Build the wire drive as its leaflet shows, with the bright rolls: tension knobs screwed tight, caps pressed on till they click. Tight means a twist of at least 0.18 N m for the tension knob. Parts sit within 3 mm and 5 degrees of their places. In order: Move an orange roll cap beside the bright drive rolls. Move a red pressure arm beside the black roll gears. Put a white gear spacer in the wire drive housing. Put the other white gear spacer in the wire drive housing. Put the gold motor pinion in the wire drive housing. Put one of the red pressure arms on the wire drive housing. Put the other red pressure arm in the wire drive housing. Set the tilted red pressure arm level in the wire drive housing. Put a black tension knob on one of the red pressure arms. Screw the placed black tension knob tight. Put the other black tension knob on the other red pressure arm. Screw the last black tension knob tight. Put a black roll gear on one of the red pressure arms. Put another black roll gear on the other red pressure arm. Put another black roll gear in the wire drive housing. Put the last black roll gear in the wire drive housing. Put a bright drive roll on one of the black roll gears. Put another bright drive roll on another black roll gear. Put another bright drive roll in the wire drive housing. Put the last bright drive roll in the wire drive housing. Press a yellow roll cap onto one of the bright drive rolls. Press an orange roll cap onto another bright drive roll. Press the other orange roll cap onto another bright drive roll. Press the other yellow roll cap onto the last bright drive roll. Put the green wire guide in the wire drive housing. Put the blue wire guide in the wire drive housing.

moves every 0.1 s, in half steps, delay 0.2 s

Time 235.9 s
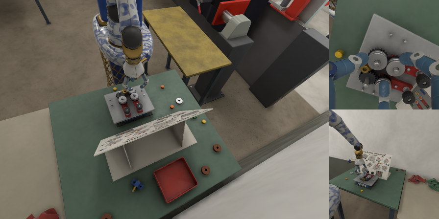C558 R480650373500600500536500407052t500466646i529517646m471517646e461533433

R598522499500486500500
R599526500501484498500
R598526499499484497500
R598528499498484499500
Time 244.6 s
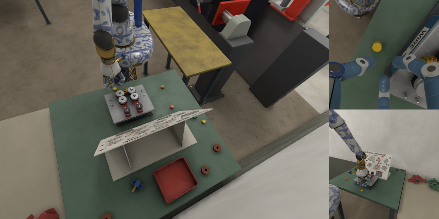C558 R449664384500600499544499410033t500475647i521512646m479512647e451533432

R498502503
hold
hold
R502510501
R502524504
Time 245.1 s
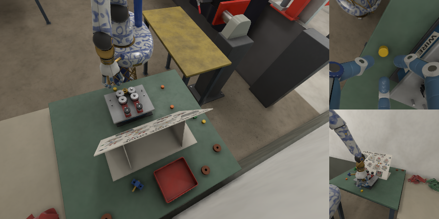C558 R448665385500600500544500410034t500475646i522512647m478512647e451533431

R502536504
R501540505
R502538504501498498500
R502530501t500503500i497499500m502499500
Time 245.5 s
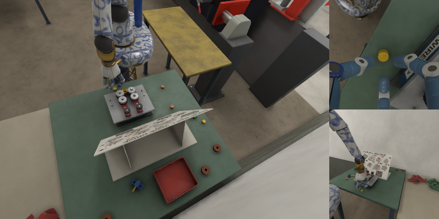C558 R449671386500600500544500410034t500475646i522512647m478512647e451536425

R500520500500500500500t500508500i496498500m504497500
R500512500t500505500i496497500
R500506500t500505500i496497500m504497500
Rt500504500i496497500m505498500
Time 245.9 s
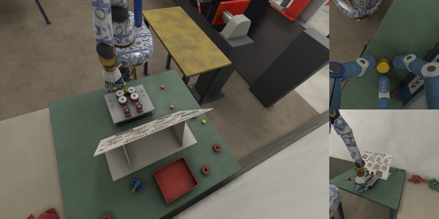C558 R449676387500600501545500410029t500478647i520512647m480512647e451539421

Rt500502500i498499500m503499500
Rt500504498i494497497m506497497
Rt500508496i489494494m510494494
Rt500506497i492496496m508495496
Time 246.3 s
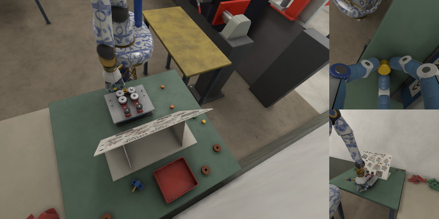C558 R449677387500600500544500410019t500483647i516509647m485509647e451539420

R500498500t500507497i491495496m509494496
R500488500t500509496i490494495m511493494
R500474500i489494495m512493494
R504450493
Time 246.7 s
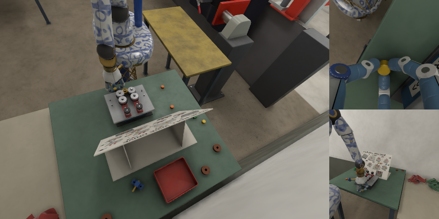C558 R449677387500600500544500410015t500485646i514507645m486508646e451539420

R510430483t500509496
R519418467t500510495i488494493m512492493
R527414453t500511495i486492492m514491492
R535422444t500513494i484491491m516490491
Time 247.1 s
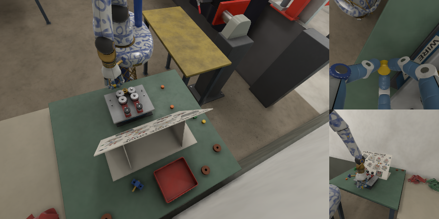C558 R450667385500600500544500410015t500485646i513507646m487508646e452535429

R538436439i484491491m517489490
R533460443
R527486453t500513493
R517506471
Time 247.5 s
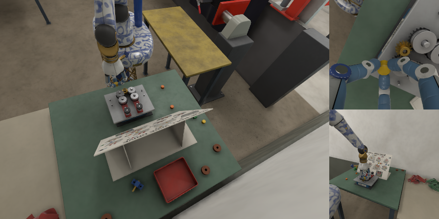C558 R457650373500600500545500410014t500485646i513507645m487508646e453532434

R508516486t500509496i490495495m511492494
R502512497
hold
Ri489494494
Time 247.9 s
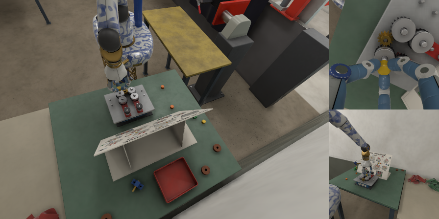C558 R461650367500600501545501411014t500485646i513507645m487508646e455535429

hold
R500500500t500512495i487493493m514491492
R502502501t500515492i483491490m518489489
R502506501499500502500i483490489m518488488
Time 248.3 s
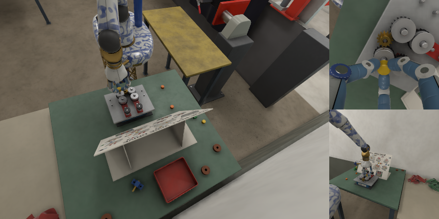C558 R461651367500600501545500411015t500485646i513507646m486508646e455535429

R502512501t500515492
R500514500i483490489
R500514500
R500512500
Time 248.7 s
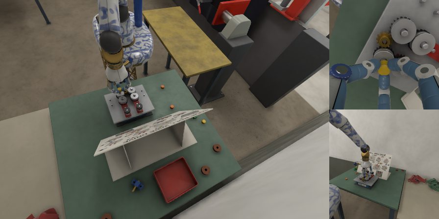C558 R461652367500600500545500411014t500485646i513507645m486508646e455535428

R500512500
R500514500t500517490i480489487m520487486
R502518501t500519489i478487485m523485484
R502516501t500521487i475486482m525484481
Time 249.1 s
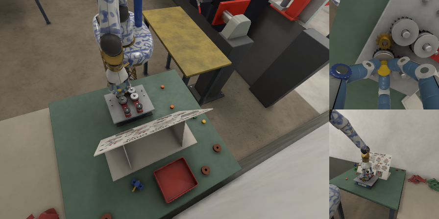C558 R461655367499600500545500410014t500485646i513507645m487508645e456536426

R502514501i476486483m525484482
R502516501
Rt500520488
Ri476486483m526485482
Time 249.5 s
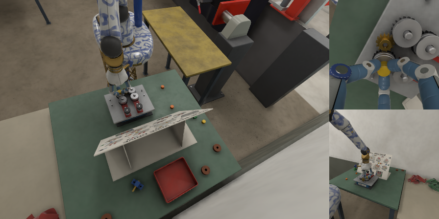C558 R461657366500600500545500410013t500486645i512507645m486508645e456536425

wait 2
R503504502
R503496502
R502494501
R502492501
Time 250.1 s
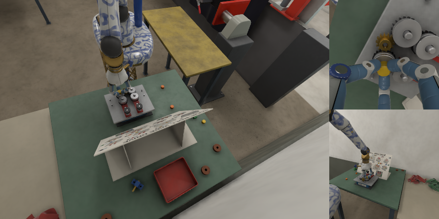C558 R461656367500600500545500410013t500486645i512507645m486508645e456536426

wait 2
Rt500515492i481489487m521488486
Rt500505497i493496496m508495496
Rt500499500i501500500m499500500
Rt500499500i501501500m499501500
Rt500499500i501501500m499501500
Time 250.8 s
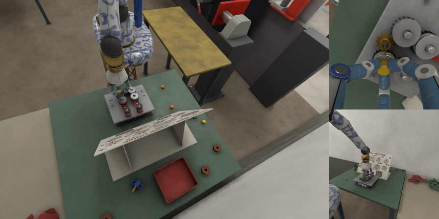C558 R461656366500600500545500410015t500485645i512507645m485509646e456536426

Rt500499499i501501499
Ri501500500
Rt500499500m501500499
R500496500t500498500i502501500m499501498
R500488500t500494501i506503501m496503499
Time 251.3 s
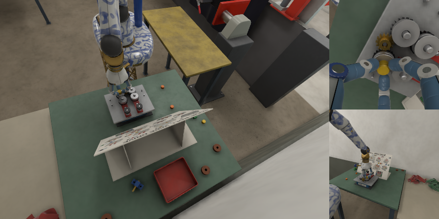C558 R461655367500600500545500411019t500483645i514508645m483510647e456536427

R502476501t500494501i506504501m495503500
R502464504t500495501i505503501m496502501
R508460507i503502501
R529472517m499500501
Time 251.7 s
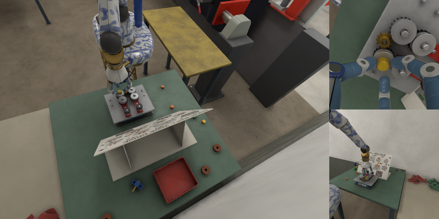C558 R462651367500600500545500411031t500477646i520512646m479513646e455534430

R553492528t500499501
R572510540
R584520547
R589528550
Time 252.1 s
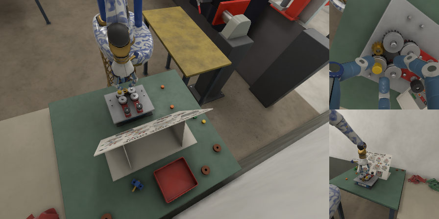C558 R470647371499600500545500411034t500475646i521512647m478513647e456533434

R591532551501500498500
R591534551
R591534551
R589534550499500497500
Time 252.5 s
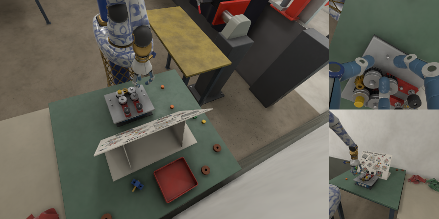C558 R489654382499600500544501410034t500475647i521512647m478513647e462533435

R585534549
R573532542
R561526533
R542518522
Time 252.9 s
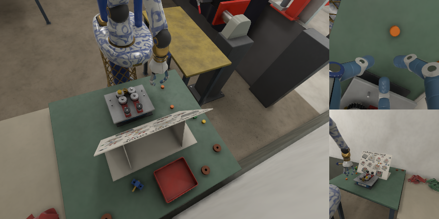C558 R508661393499600500544500410034t500475647i521512647m478513647e471536434

R524510514
R510504506
R503500502
hold
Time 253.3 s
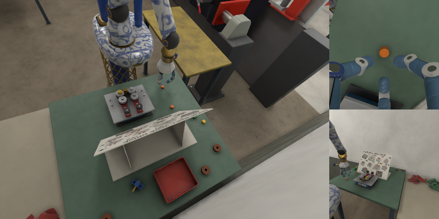C558 R516665397499600500544500410034t500475647i521512647m478513647e478538433

hold
R500512500
R500526500
R501536503
R501540503
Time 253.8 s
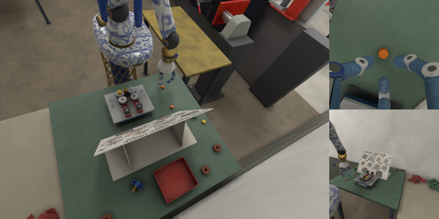C558 R516667397500600500544500410034t500475647i521512647m478513647e479539431

R499538502
R500530500t500503500i498498500m502498500
R500520500t500506500i496497500m504497500
R500512500i496497500m505497500
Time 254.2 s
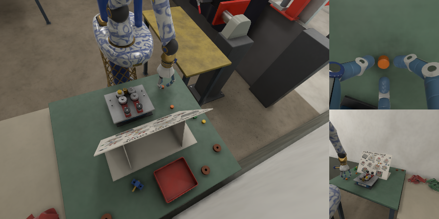C558 R516675398500600500544500410034t500475647i521512647m478513647e484543428

Rt500506500i495498500m505498500
R500502500t500505500i495498500m505498500
Rt500502499i497499499m503499499
Rt500507497i492495496m509495496
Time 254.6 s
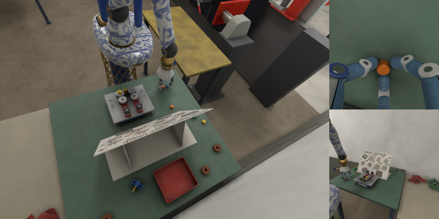C558 R516677398500600500544500410023t500481647i517510647m483510647e484544427

Rt500510495i487492493m513492493
Rt500514493i483490490m518489490
R500498500t500514493i483490490m518490490
R497488501i483491490
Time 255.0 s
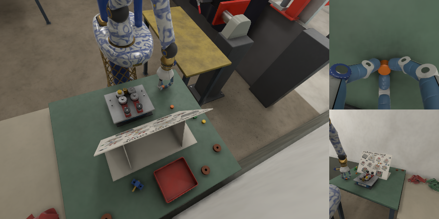C558 R516677398500600500544500410015t500485646i513507646m486508646e485544427

R497476498
R487462490
R475450479m517490489
R457444463
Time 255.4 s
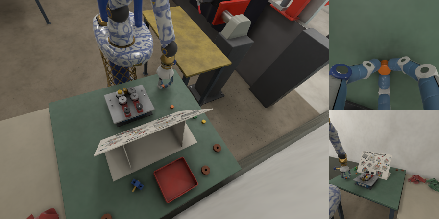C558 R516675398500600500544500410014t500486646i513507646m487508646e483543428

R446442450
R438444443
R435448441
R434452438
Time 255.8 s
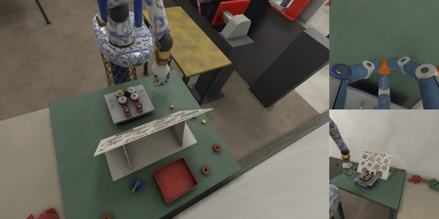C558 R508663390500600500544500410014t500486646i513507646m487508646e473537431

R432456437
R432464437
R434470438
R442484445
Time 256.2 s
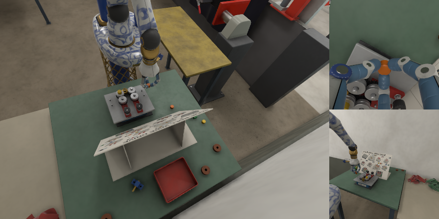C558 R493653377501600500545500411014t500486646i513507646m487508646e464535432

R453498457
R471510474
R487514490
R497510498499500502500
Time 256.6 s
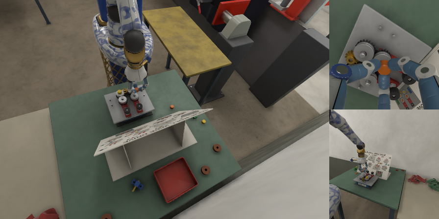C558 R480649365501600500545500410014t500486646i513507646m487508646e460536427

hold
hold
hold
R501504503t500519489i475487483m524486483
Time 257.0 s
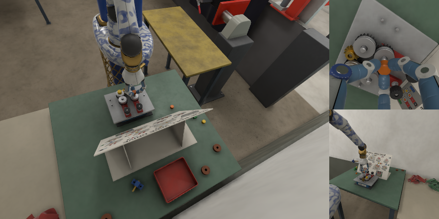C558 R479651364500600500545500410014t500486646i513507646m487508646e461537426

R501510503t500520488i474486481m526485481
R499514502t500521488
R500514500
R500512500
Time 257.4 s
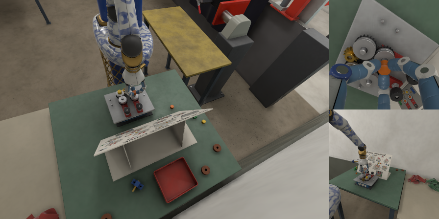C558 R479653364500600500545500410013t500486645i513507645m487507646e461537425

R500512500
R500514500
R502516501m527486480
R502512501
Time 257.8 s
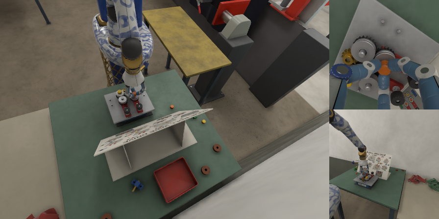C558 R479655364500600500544500410013t500487645i513508645m486507646e461538424

R502516501
R502518501
R502520501
Ri475485482m527485482
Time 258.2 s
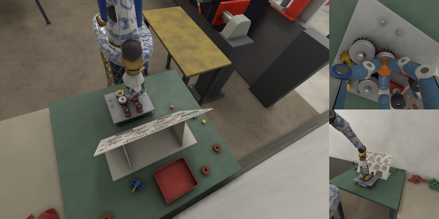C558 R479657364500600500544500410013t500487645i512507645m486508645e462538423

hold
hold
R500506500
R500496500
R500494500
